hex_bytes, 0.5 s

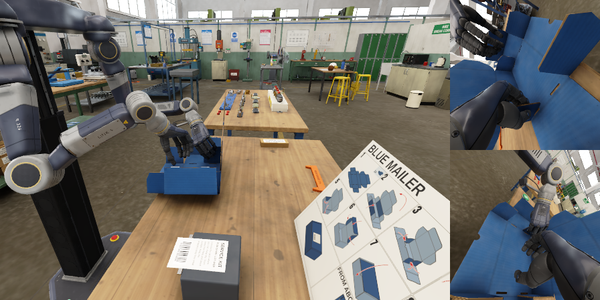R -165 346 704, 20 98 -5, 30 -1 95, 43, tips 15 18 124, 21 77 126, 4 74 125, -12 74 121, -27 78 109. L -70 420 875, 51 86 -1, 2 0 100, 0, tips 15 -41 123, 22 -54 125, 4 -52 126, -13 -50 122, -28 -49 109. Base. Camera 1262, 0 41 91, 100 0 0

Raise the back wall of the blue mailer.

9804686D871D5C14E4B9F80083A7FA8007C77FA8007E57FA8007E08008037D2802800800800800800800FFF8037F27F28008008008008008008008008008127F480B800800800
